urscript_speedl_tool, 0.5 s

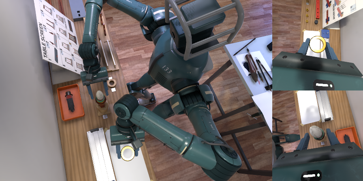R -90 781 286, 18 79 -58, -96 1 -29, 58. L 39 681 26, 8 79 -61, -99 -1 -13, 51. Base. Camera 986, 9 92 37, 99 -10 0

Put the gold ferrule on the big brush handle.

speedl(in_tool([-0.064, -0.008, -0.123, 0.00, 0.01, 0.00]), a=5) # right
rq_move(114) # right
speedl(in_tool([-0.041, 0.015, -0.033, 0.03, 0.00, -0.04]), a=5) # left
rq_move(160) # left
set_base([0.000, 0.000, 0.000])
